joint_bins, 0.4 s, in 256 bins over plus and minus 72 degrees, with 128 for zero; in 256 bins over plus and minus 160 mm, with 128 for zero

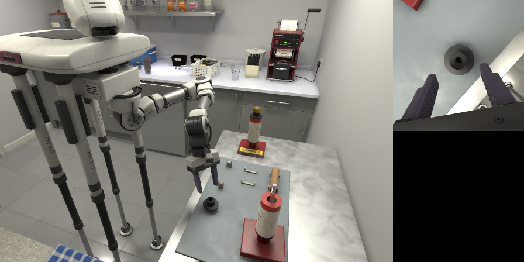R joints -63 98 85 136 94 74 -44, 629 -73 102, 27 -17 -95, -53 -85 0, 58. Torso joints 687. Base. Camera 872 -641 687, -39 77 -50, 90 44 -1

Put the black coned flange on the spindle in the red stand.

133 123 141 124 141 123 126 135 128 128 128 128
